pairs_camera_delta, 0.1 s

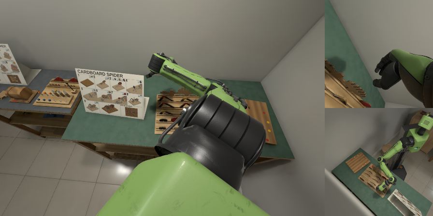R 72 -208 750, 57 38 73, -4 -87 49, 20, tips 15 29 124, 23 64 126, 6 64 126, -10 41 66. Base. Head -52 58. Camera 774, 0 -53 -85

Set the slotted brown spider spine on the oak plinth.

position x=+45 y=+9 z=+19 rotation rx=-0.5 ry=+5.8 rz=-0.1 grip=+1 thumb thumb_x=+0 thumb_y=+0 thumb_z=+0 index index_x=+0 index_y=+0 index_z=+0 middle middle_x=+0 middle_y=+0 middle_z=+0 ring ring_x=+0 ring_y=+0 ring_z=+0 | base forward=+0 left=+0 turn_left=+0.0 | head pan=+0.1 tilt=+0.0
